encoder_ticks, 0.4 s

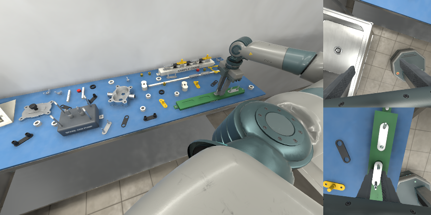R joints 96 113 -101 110 -94 86 -66, 272 -692 38, 0 0 -100, -90 43 0, 22. L joints -11 118 23 110 120 -89 28, 451 474 307, 0 0 -100, 0 -100 0, 128. Torso joints 712. Base. Head -44 49. Camera 108 -55 553, 46 -45 -76, -70 -72 0
3142,3329,895,3303,975,3021,1295,22,1927,3396,2306,3302,3411,1030,2372,128,712,0,0,2048,1544,2610

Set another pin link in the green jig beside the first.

3140,3329,886,3300,972,3010,1294,0,1927,3396,2306,3302,3411,1030,2372,128,712,0,0,2048,1546,2610
